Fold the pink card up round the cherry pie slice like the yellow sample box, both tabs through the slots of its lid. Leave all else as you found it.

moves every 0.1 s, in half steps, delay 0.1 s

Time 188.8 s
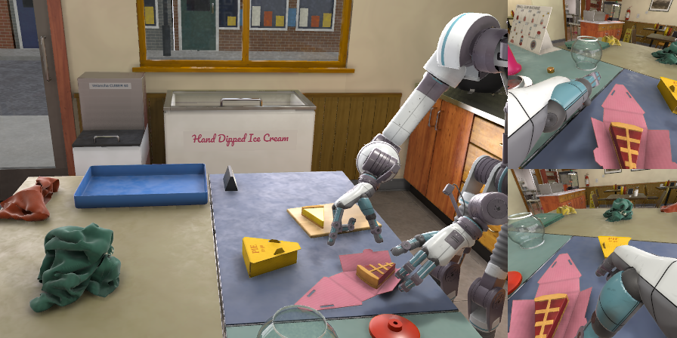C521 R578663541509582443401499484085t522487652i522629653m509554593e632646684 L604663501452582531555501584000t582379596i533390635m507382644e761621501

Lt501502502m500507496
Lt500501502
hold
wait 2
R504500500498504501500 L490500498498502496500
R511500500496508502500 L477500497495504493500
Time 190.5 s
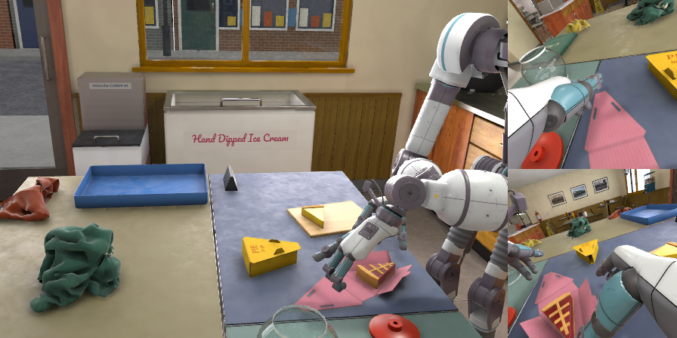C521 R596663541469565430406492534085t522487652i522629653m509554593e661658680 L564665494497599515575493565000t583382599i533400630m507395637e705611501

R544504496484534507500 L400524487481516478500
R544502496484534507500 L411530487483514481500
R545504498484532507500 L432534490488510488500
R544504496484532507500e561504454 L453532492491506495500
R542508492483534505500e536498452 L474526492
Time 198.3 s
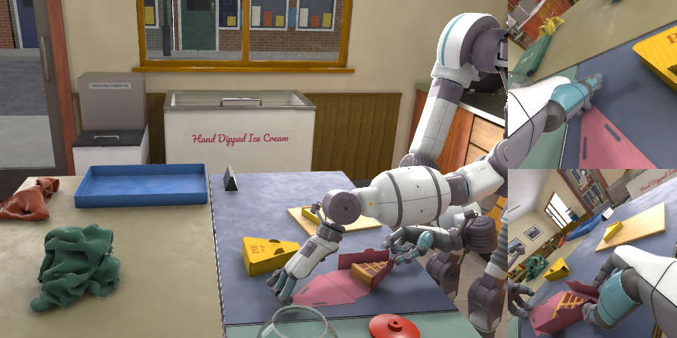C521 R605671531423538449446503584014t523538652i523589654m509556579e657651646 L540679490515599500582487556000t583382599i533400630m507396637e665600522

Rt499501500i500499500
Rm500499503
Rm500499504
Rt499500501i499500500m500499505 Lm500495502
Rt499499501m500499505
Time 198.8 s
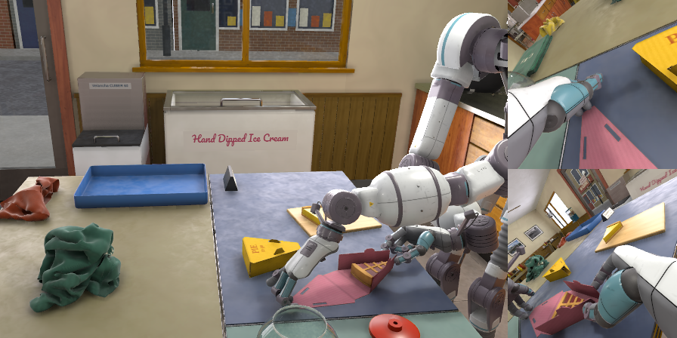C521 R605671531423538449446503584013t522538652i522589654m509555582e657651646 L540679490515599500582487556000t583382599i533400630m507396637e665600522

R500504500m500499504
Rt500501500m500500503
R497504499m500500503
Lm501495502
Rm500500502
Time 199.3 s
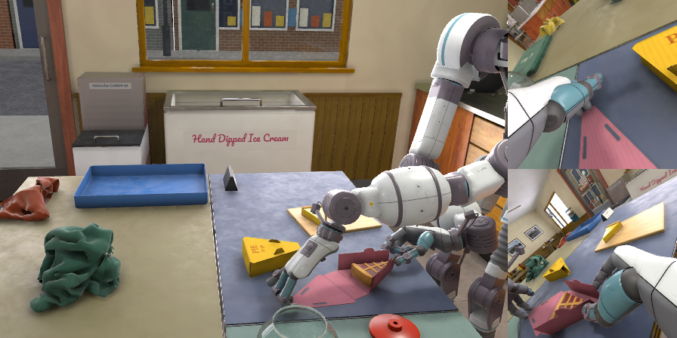C521 R605672531423538449446503584014t522537653i522590655m509554588e657651646 L541679490515599500582487556000t583382599i533400630m507395637e665600522

Rt499501500m500500502
hold
Ri500499500 Lm500495503
hold
Lm499495503
Rm500500501 L499508498501502497500
L497508497
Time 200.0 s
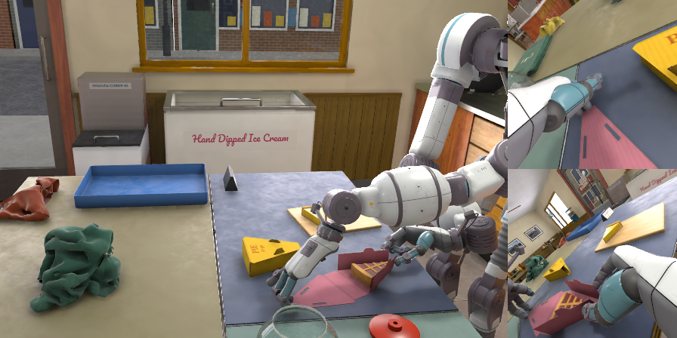C521 R605672531423538449446503584015t522537654i522591655m509554590e657651646 L540679490515599500582488556000t583382599i533400630m507395638e665600522

Ri500499500 L491506495501502497500
R499502498 L491504495503504497500m500495502
L491504500
Rt500501500i500499500 L492506506
L493506514m500497501
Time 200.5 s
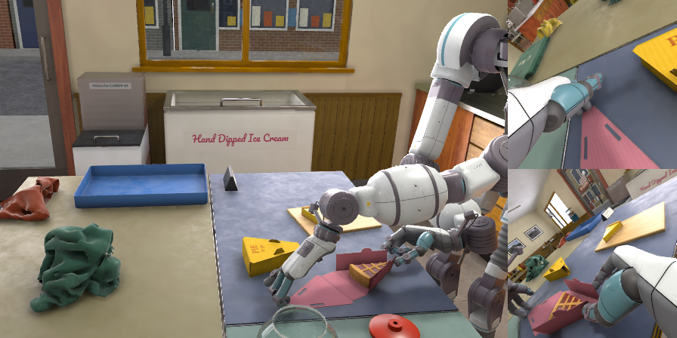C521 R605672531423538449446503584015t521537654i522591655m509554591e657651646 L538679490516599500583486554000t583382599i533400630m507393638e662597524

L494508516
L493508514m500498501
L496508511m500499501
L499508507
L502510505m501500501
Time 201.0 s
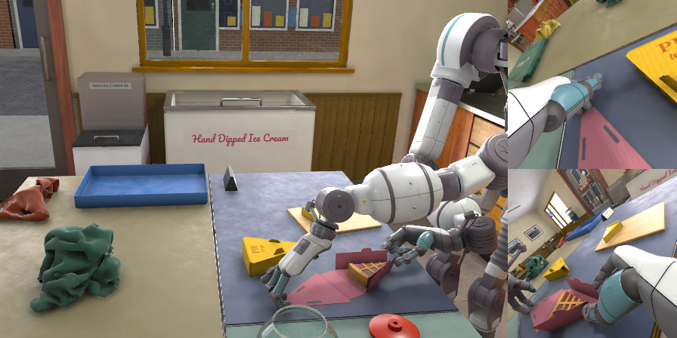C521 R605672531423538449446503584015t521537654i522591655m509554591e657651646 L537679493516599500583487554000t583382599i533400630m506393638e661597526

hold
hold
Lm500501501
hold
Lm500502502
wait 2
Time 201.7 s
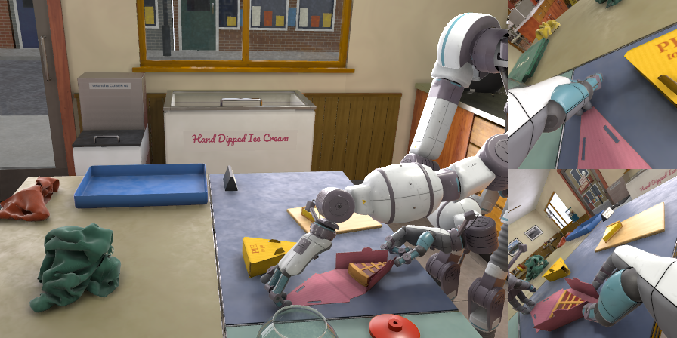C521 R605672531423538449446503584015t521537654i522591655m509554591e657651646 L537679493516599500583487554000t583382599i533400630m507395637e661598526

R497502499e490496498
R495502498500502500500e482492495
R491502495500504500500e481488487
R490502493500504500500e482488484
R488502492500506500500e485488480 Lm500498501
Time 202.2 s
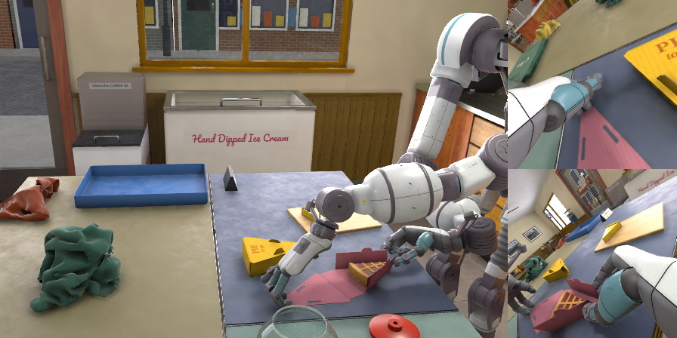C521 R604672531422537451448503585015t521537654i522591655m509554591e654650645 L537679493516599500583487554000t583382599i533400630m507396638e661598526

R488504492502506499500e489490481
R488502492502506499500e498492481
R486502493500506500500e508496483
R489502494e511498486
R493504494500504500500e509500490
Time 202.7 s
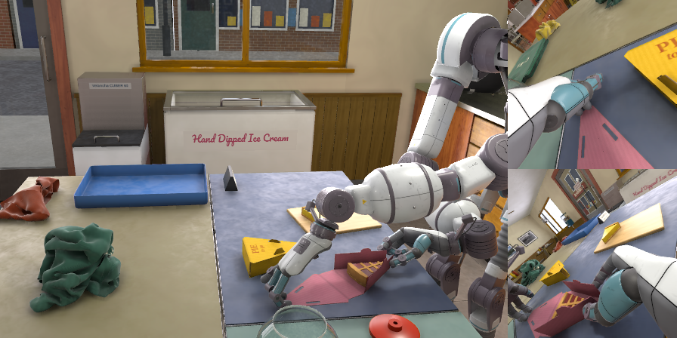C521 R601672529419537455452503588014t521537654i522591655m509554591e654647640 L537679493516599500583487554000t583382599i533400630m507394637e661598526

R494500496e505500491
hold
hold
hold
L502504499
L502498499
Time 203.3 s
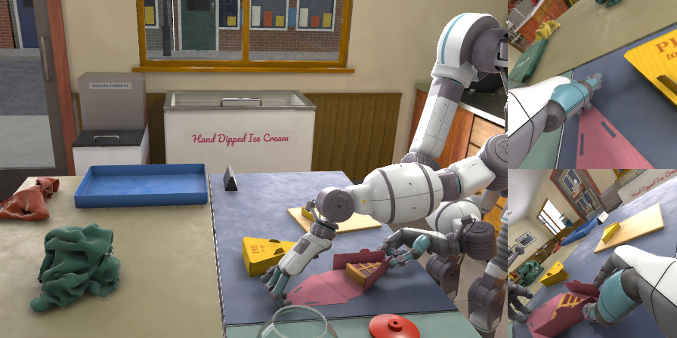C521 R601672529418537456454502589014t521537654i522591655m509554591e654647639 L537679493516599500583487554000t583382599i533400630m507395637e661598526

L500496500m500500501
L496494502
L487494501500502500500
L479496503500504500500m500501499
L476500504500506500500
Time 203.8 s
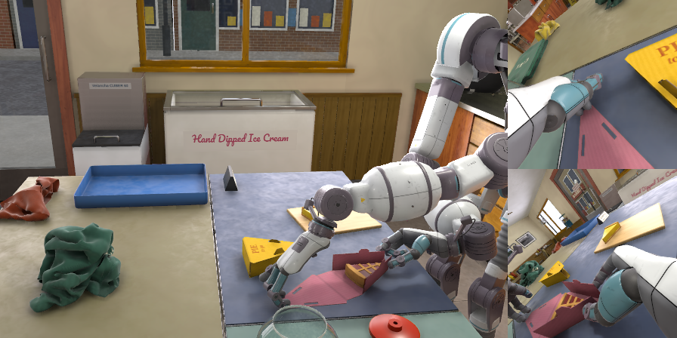C521 R600672528418537456454502589015t521537654i522591655m509554591e654647638 L535678493516599500584486553000t583382599i533400630m507394638e660597526

L479504503
L486508502500502500500
L494512501
L500514500
L502510499
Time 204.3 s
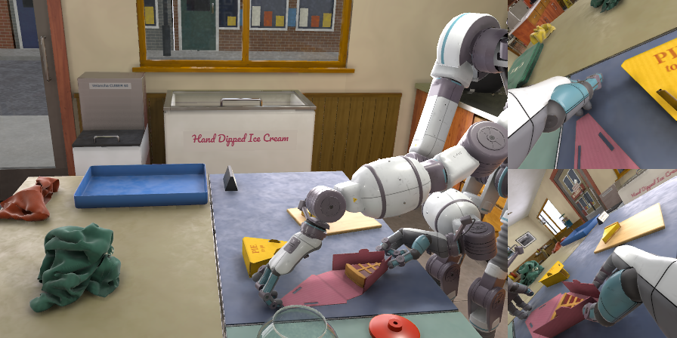C521 R600672529418537456454502589015t521537654i522591655m509554591e654647639 L531680494517599500585486551000t583382599i533400630m507395637e652592534

hold
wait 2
Lm500499501
L503506501
hold
hold
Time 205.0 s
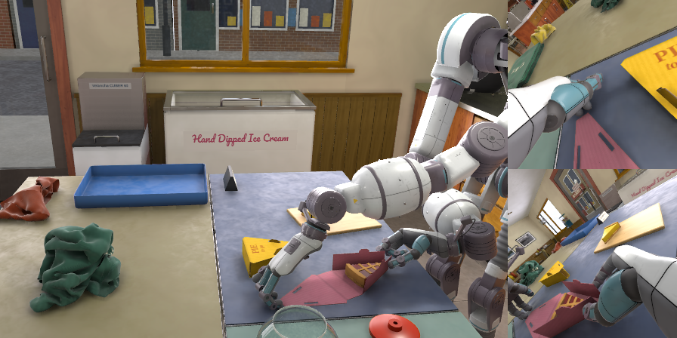C521 R600672529418537456453502588015t521537654i522591655m509554591e654647639 L531680494516599499585487551000t583382599i533400630m507396637e652592534

L503506501m500499501
L505506502
L508506503
L511506504m500499501
L513506505
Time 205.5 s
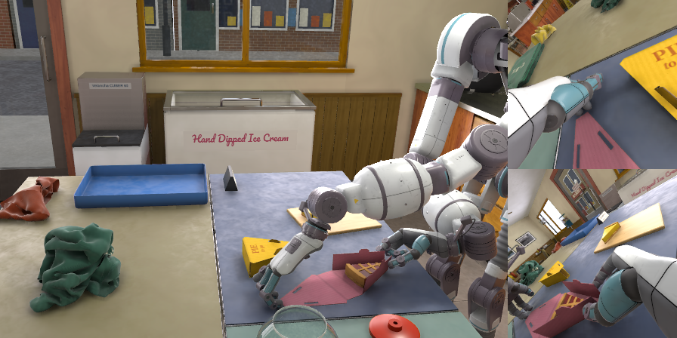C521 R600672529418537456453502588015t521537654i522591655m509554591e654647639 L532680494516599499585487551000t583382599i533400630m507394637e654593533

L511506506
L508506503
L507504501m500502501
L505502502
L504498500m500504501
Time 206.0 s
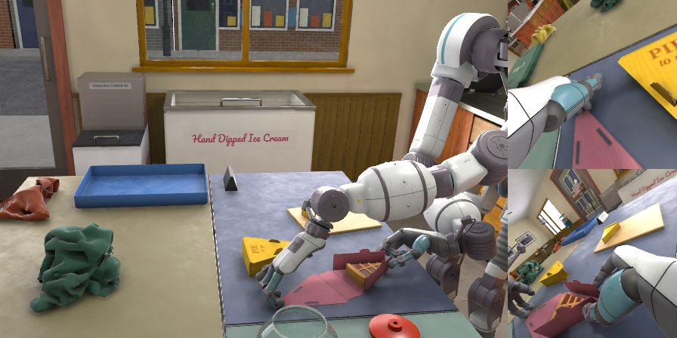C521 R601672529418537456454502589014t521537654i522591655m509554591e654648639 L534679495516599499585487551000t583382599i533400630m507392638e657596530

L504490500
L505478502m500505500e511494480
L506464504m500505499
L511458504m500505499
L515452509m500505498
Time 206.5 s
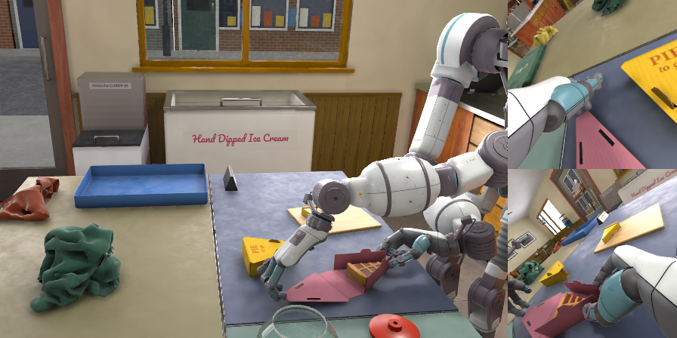C521 R601672529418537456454502589014t521538654i522591655m509554591e654648639 L535672495516599499585486551000t583382599i533400630m507393639e661595524

L517448510
L523446512m500505499
L526450515m500504499
L529454516
L529458516
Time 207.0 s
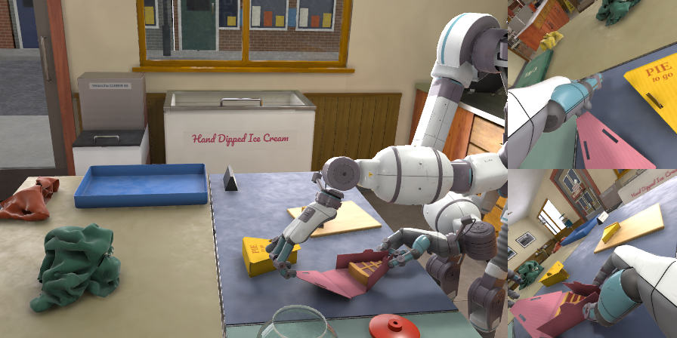C521 R601672529418537456454502589014t521538654i522591655m509554591e654648639 L540658499516599499585487551000t583382599i533400630m507396637e669596515

L525468511e520494476
L514482507e511494484
L500500500m500501500
L487520495
L475534489m500500501
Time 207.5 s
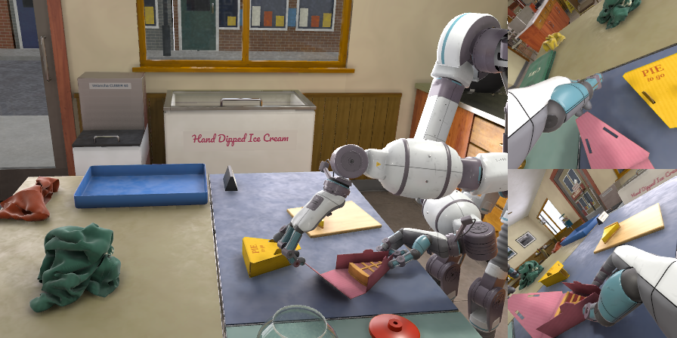C521 R601672529418537456454502589014t521538654i522591655m509554591e654648639 L543654500516599500585486551000t583382599i533400630m507397637e672596512

L469546485m500500501
R500502500 L471554484m500499501
L474556485498500501500
L474554481492500497500
L475554478485500496500
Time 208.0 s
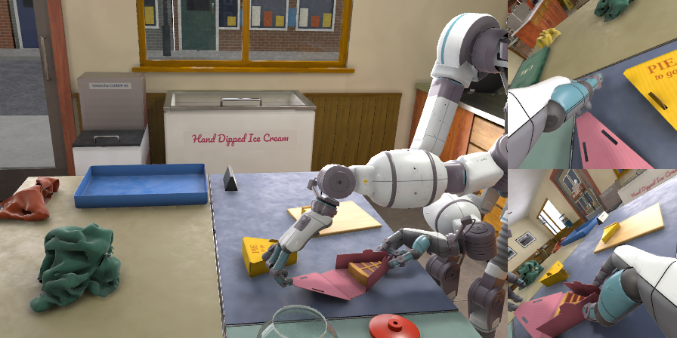C521 R601672529418537456454502589015t521537654i522591655m509554591e654648639 L536668495518598499585485551000t583382599i533400630m507396638e661595523

L486552482481500495500m500499500
L500552489481500495500
L515540500483502496500
L526522510487502499500
L533502512e547526458
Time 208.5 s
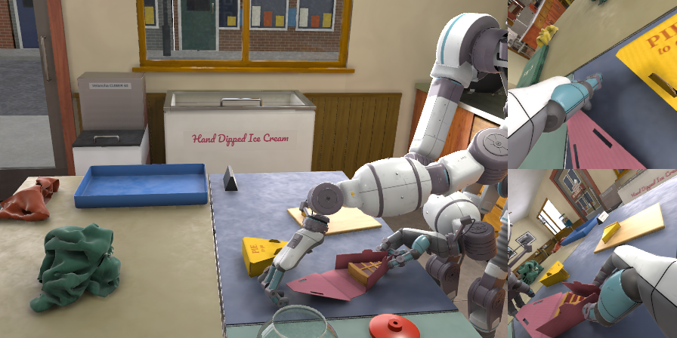C521 R600672529418537456454503589015t521537654i522591655m509554591e654648639 L536679493523596485584488553000t583382599i533400630m507395638e656595530

L532484514e543514455
L523466512500500500500
L513456510
L513450510500500500500
L520444511499502503500
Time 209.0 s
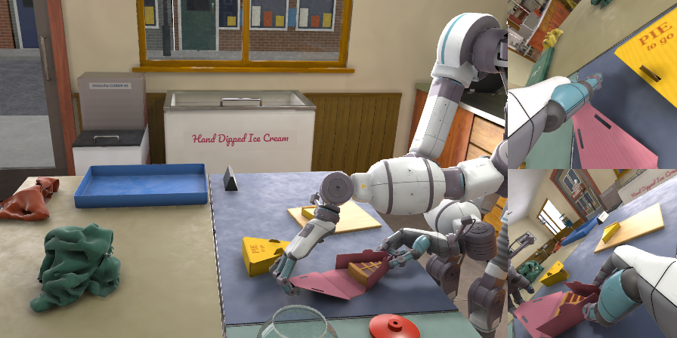C521 R600672529418537456453502588015t521537654i522591655m509554591e654647639 L542672496522596483584491553000t583382599i533400630m507395638e667599520

L527444512498502505500
L532448514496502506500
L537452519496502506500e543498459
L540454522498502505500
L542456521498502505500
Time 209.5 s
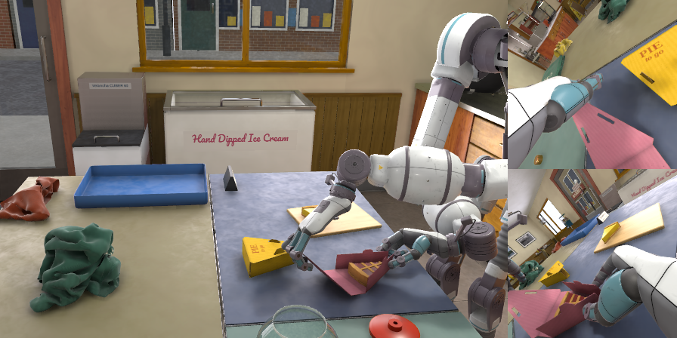C521 R601672529418537456453502588015t521537654i522591655m509554591e655647639 L550657500515597479586498551000t583382599i533400630m507395638e678599510

L545462524496502506500
L551464526496502506500
L554464529496502506500
L557468530496502506500e545502469
L558476532498502505500i499500500e544502472
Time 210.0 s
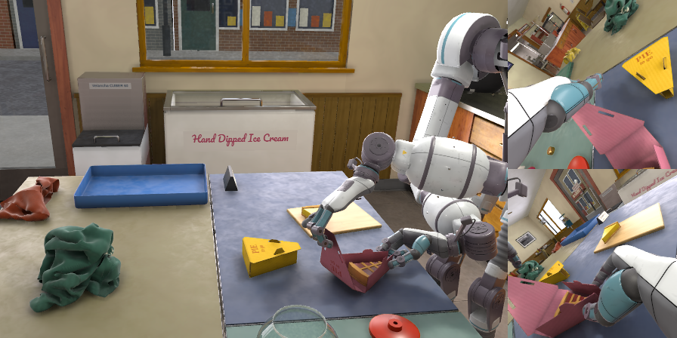C521 R601672529418537456453502588015t521537654i522591655m509554591e654647639 L564646508507596474587507549000t583382599i533400630m507395638e693601499

L560482533498502505500e547506477
L562484532496502506500e547508482
L563492534496502506500e547510484
L562502532498502505500i501500500e546512486
L557506530498500505500e541512489
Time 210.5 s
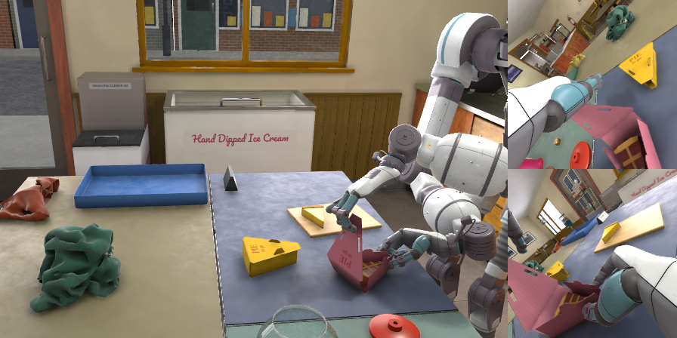C521 R601672529418537456453502588015t521537654i522591655m509554591e655647639 L580643517500596471587514547000t583382599i533399630m507395638e707604494

L551508526497500503500
L539510524
L530508518
L517506510
L511504504
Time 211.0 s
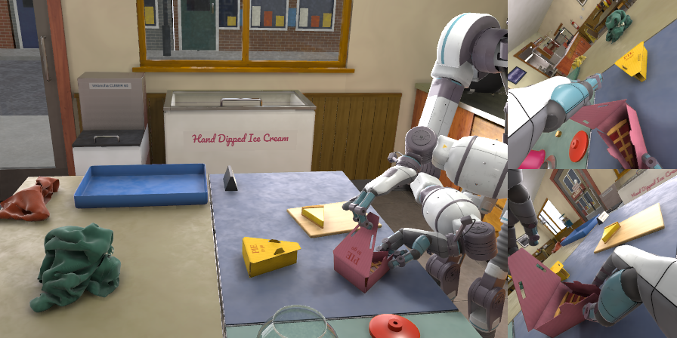C521 R600672529418537456453502588015t521537654i522591655m509554591e654648639 L589645523498595469587517546000t583382599i533399630m507395638e713606493

hold
L501500502
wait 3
R499500503
L506502504
R499500503 L512504508
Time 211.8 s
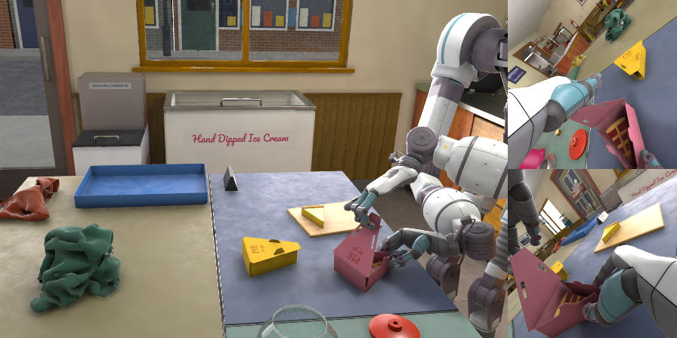C521 R600672529418537456454502589015t521537654i522591655m509554591e654648639 L590645523498595470587516546000t583382599i533399630m507395638e714606493

R501500502 L523508514503498497500
L532512519504498494500
L536520521503498492500e511504500
L535526520503498492500
L531528515503496492500
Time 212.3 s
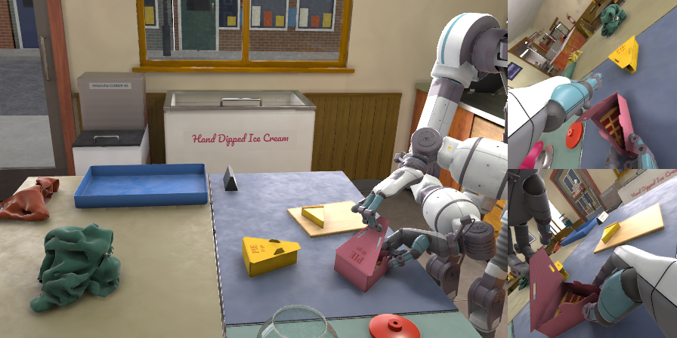C521 R600672529418537456454502589015t521537654i522591655m509554591e654648639 L598648528503596472587512548000t583382599i533399630m507395638e716608494

L526528515503498492500
L518524512504498494500i499500500
L513520510
L509512505501500497500
L503504503501500497500
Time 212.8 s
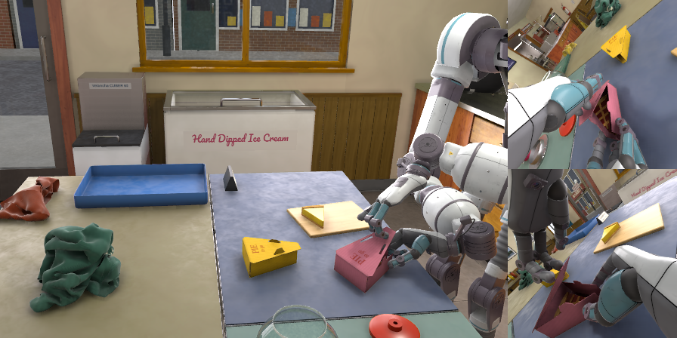C521 R600672529418537456454502588015t521537654i522591655m509554591e654648639 L603655531508596475587506550000t583382599i533399630m507395638e719610495

L500500500
Li501501499
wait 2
Li500500501
hold
R501500502 L503504501
L506510504502500499500
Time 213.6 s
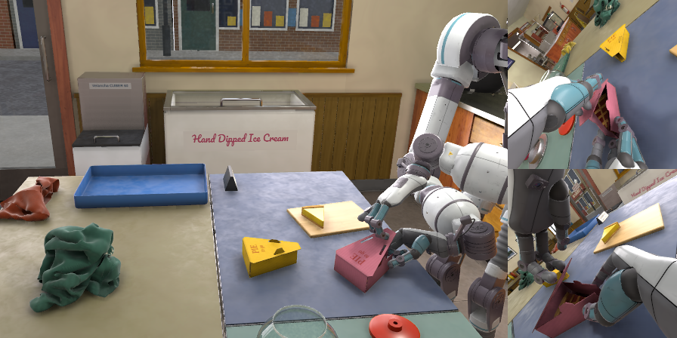C521 R600672529418537456454502589015t521537654i522591655m509554591e654648639 L603655532509596475587505550000t583382599i533400630m507395638e719611495

L510520507503498497500i500499500
L511526506502498495500
L512532508502498495500
L510532507502498495500e502506504
L509532505
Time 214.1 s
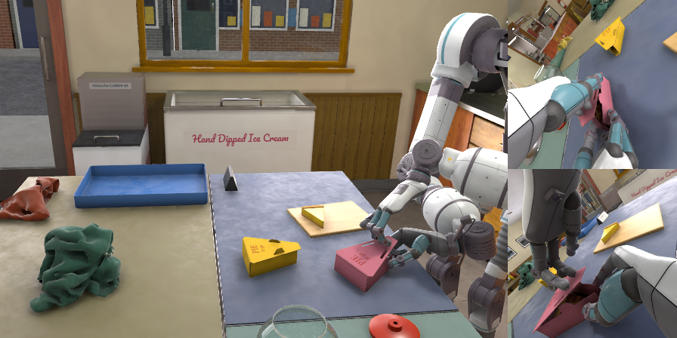C521 R601672529418537456453502588015t521537654i522591655m509554591e654648639 L606661533512597477586501551000t583382599i533399630m507395638e720613496

L505528502
L503526503i500501500
L503520501
L503516501
L501512502m500500499
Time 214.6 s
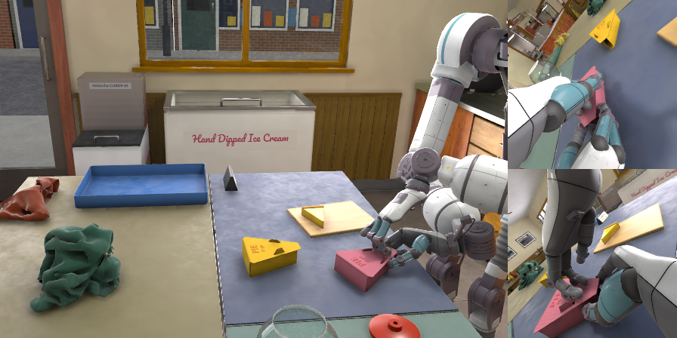C521 R601672529418537456454502589015t521537654i522591655m509554591e654648639 L608668534513597477586500551000t583382599i533400630m507395638e721615498

hold
L500504500502500499500
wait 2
Ri500499500 Li500499500m501500501
Rt500500499
Rt500499500i500501500
hold
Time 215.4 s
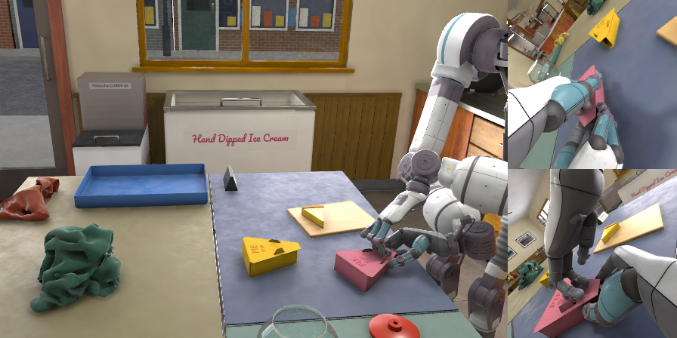C521 R601672529418537456454502589017t521536654i522592655m509554591e654648639 L608669534513597478586500551000t583382599i533399630m507395637e721615498

Rt500499501i500501500 Lm500500502
Rt500498500i500501500
Rt500497500i499503500
Rt500492500i499506500
Rt501486500i500509500m500500501
Rt500484500i500510500 Lm500499501
Rt500486499i500510499m500500501
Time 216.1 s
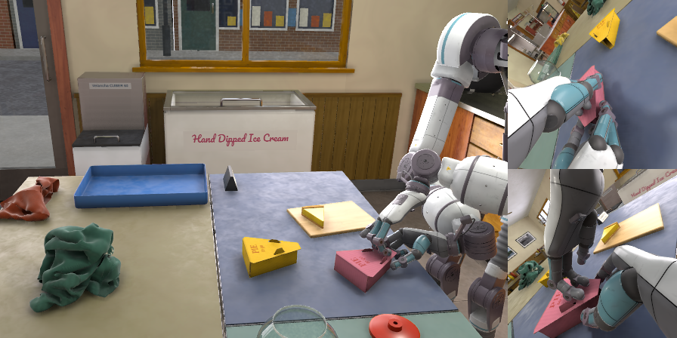C521 R601672529418537456454502588032t521525654i521600655m509554592e654648639 L607668534513597478586501551000t583382599i533399630m507395637e721615498

Rt500488499i500510499
Rt500488500i500510500m500500501
Rt500488500i500511500
Rt500489500i500510500
Rt500489500i500510500
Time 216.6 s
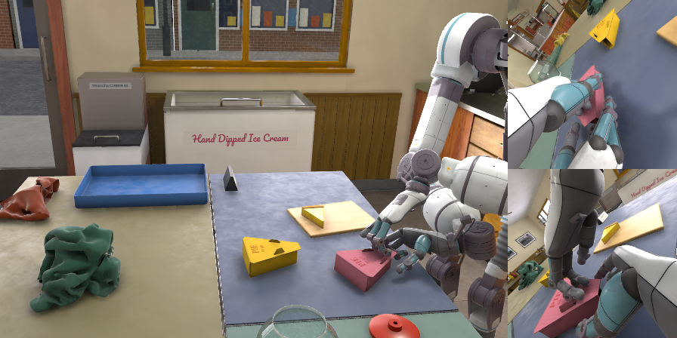C521 R601672529418537456454502588060t521505653i521618655m509554593e654648639 L607668534513597478586501551000t583382599i533399630m507395637e721615498

Rt500489500i500509499
Rt501489499i501507498
Rt501491498
Ri500502500
hold
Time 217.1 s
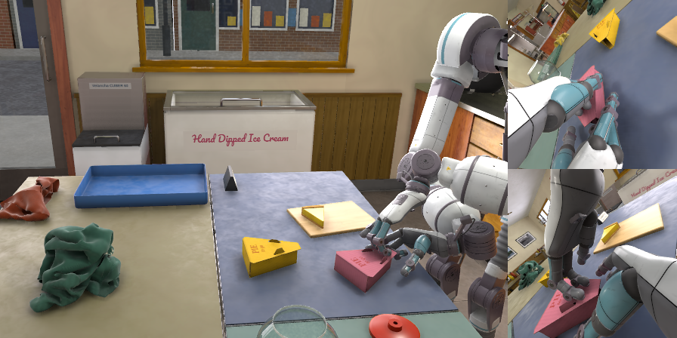C521 R601672529418537456454502588083t522488652i522629652m509554593e654648639 L607668534513597478586501551000t583382599i533399630m507395637e721615498

hold
Rt500499500
Lm501498502
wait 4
Lm500498501
R500500500
R502498504 L502502499
R509494511e488500512 L503494497
R520492520e483502521 L505484491
